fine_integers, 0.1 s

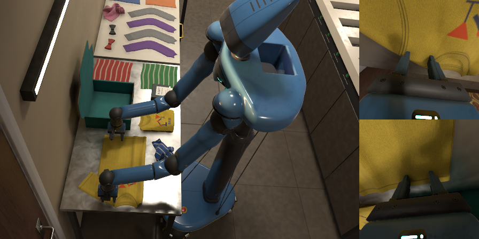R 553 -56 15, 0 0 -100, 100 -1 0, 50. L 556 325 15, 0 1 -100, -100 0 0, 47. Base. Camera 417 1044 1653, -11 -61 -79, -99 1 13
55294,-5650,1488,-22266,-22141,-28,4960,55631,32544,1462,-22147,22224,53,4710,0,0,0

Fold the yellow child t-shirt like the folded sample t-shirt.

54920,-5684,1255,-22244,-22120,17,4660,55344,32619,1326,-22155,22229,66,4410,10,13,0
